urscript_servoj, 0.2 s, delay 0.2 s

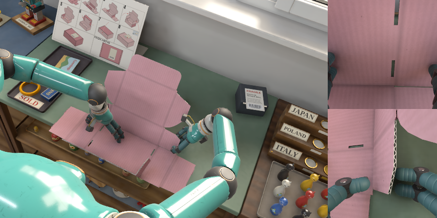R joints 79 43 -62 49 113 -82 15, 562 -163 782, -25 53 -81, 97 7 -25, 30, tips 0 -24 130, 12 23 130, -12 23 131. L joints 89 49 -83 101 72 -71 -17, 493 105 777, 14 -2 -99, 5 100 -1, 126, tips 0 76 145, 12 -74 147, -12 -74 146. Torso joints 440. Base. Camera -152 -328 1861, 61 20 -77, 44 -89 11
servoj([1.3774, 0.7516, -1.0785, 0.8504, 1.9738, -1.4391, 0.2536]) # right
rq_move(194) # right
set_thumb([0.000, -0.024, 0.130]) # right
set_index([0.012, 0.023, 0.130]) # right
set_middle([-0.012, 0.023, 0.131]) # right
servoj([1.5603, 0.8498, -1.4555, 1.7579, 1.2503, -1.2383, -0.3041]) # left
rq_move(0) # left
set_thumb([0.000, 0.076, 0.145]) # left
set_index([0.012, -0.074, 0.147]) # left
set_middle([-0.012, -0.074, 0.146]) # left
set_torso([0.440])
set_base([0.000, 0.000, 0.0000])

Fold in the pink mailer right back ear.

servoj([1.4103, 0.8529, -1.1927, 1.1862, 1.9042, -1.4052, 0.6488]) # right
rq_move(208) # right
set_thumb([0.000, -0.019, 0.127]) # right
set_index([0.012, 0.019, 0.129]) # right
set_middle([-0.012, 0.020, 0.129]) # right
servoj([1.5395, 0.8405, -1.4695, 1.7405, 1.2335, -1.2170, -0.3144]) # left
rq_move(17) # left
set_thumb([0.000, 0.069, 0.148]) # left
set_index([0.012, -0.068, 0.149]) # left
set_base([0.000, 0.000, 0.0003])
